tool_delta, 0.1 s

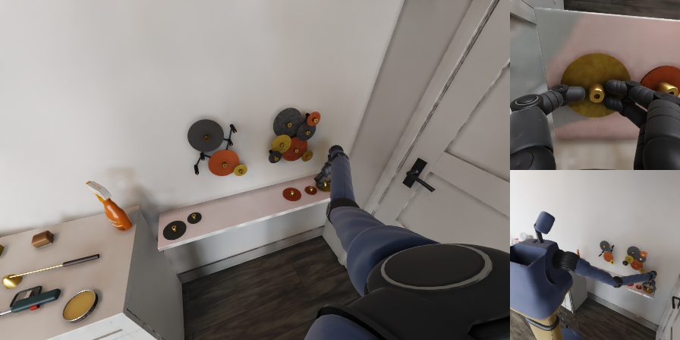R 468 879 957, -3 100 -2, -94 -4 -33, 30, tips 0 -27 158, 15 26 160, -15 26 160. Base. Head -30 38. Camera 885, 0 62 79, 100 0 0

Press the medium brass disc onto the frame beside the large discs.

R500500501500500500501t500501500i500498500m500498500 B500500500
